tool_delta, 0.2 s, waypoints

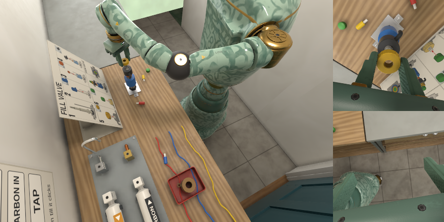R -28 431 981, -39 90 -19, -50 -4 86, 110. L -189 514 529, -1 100 1, -60 0 -80, 35. Base. Camera 725, 0 88 47, 100 -1 0

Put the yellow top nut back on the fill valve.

R500501500 L502499511500501500465 B500500500
